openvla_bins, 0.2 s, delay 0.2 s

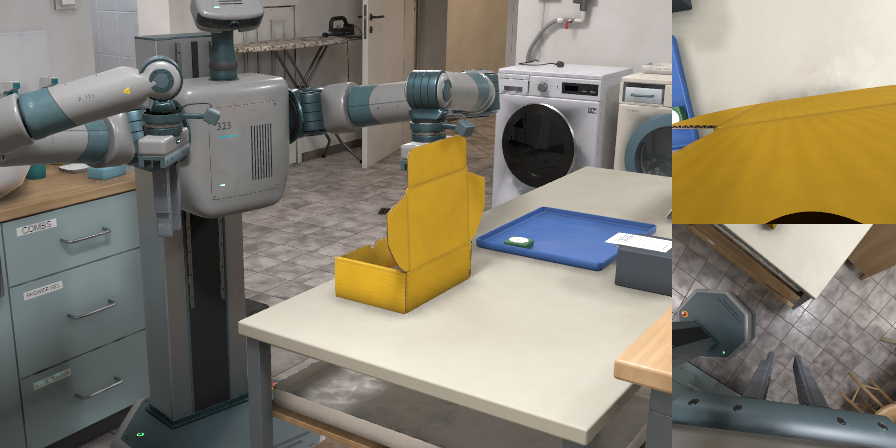R -293 4 1542, 0 96 27, -15 27 -95, 35. L 179 5 1667, 4 97 25, -60 22 -77, 25. Base. Camera 570, 0 -96 -28

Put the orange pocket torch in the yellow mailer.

128 128 128 128 128 128 69 128 149 134 128 130 128 18 128 128 128
